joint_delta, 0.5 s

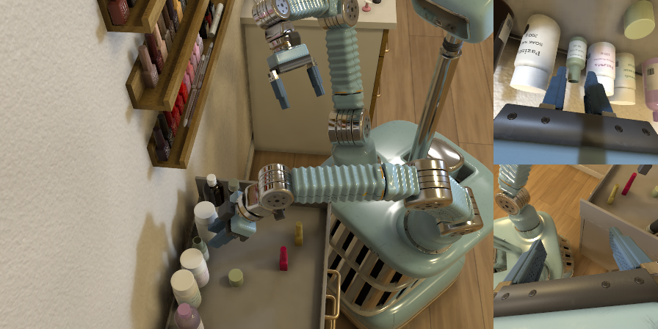R joints -33 -25 -13 97 16 88 114, 284 -171 224, 15 73 -67, 99 -10 12, 94. L joints -26 34 8 65 -22 52 1, 645 -49 99, 54 -35 -77, 55 84 0, 29. Torso joints 255. Camera 891 519 1101, -33 -54 -78, -80 59 -7

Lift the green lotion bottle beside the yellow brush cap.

L497552494452495495503500
